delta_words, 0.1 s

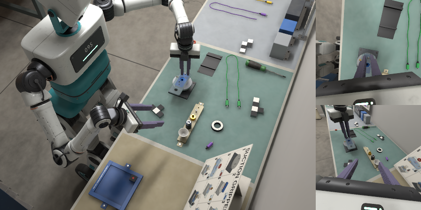R -82 1066 698, 66 63 40, 52 0 -85, 80. L 55 1158 999, 0 100 0, 99 0 -14, 16. Base. Camera 1243, -5 82 57, 100 6 0

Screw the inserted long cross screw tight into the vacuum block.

R right 0 L right 0 close 16 B500500500
